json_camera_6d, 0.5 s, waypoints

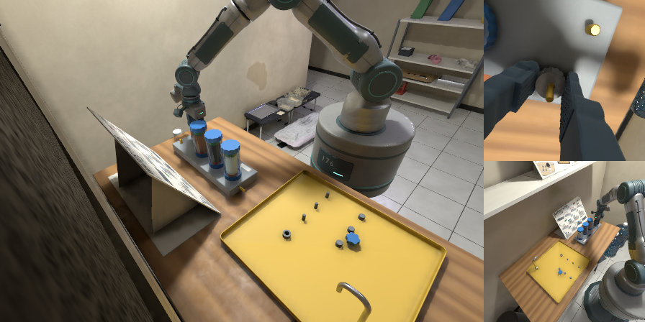R -187 -107 950, -3 75 66, -64 -52 57, 29. Base. Camera 569, -4 -77 -64
{"arm": {"position": [-0.187, -0.107, 0.950], "rotation": [-0.767, 0.405, -0.497, -0.641, -0.519, 0.566], "gripper": 0.029}, "base": [0.000, 0.000, 0.000]}

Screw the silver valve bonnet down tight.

{"arm": {"position": [-0.186, -0.107, 0.950], "rotation": [-0.834, 0.353, -0.424, -0.551, -0.563, 0.616], "gripper": 0.019}, "base": [0.000, 0.001, 0.000]}
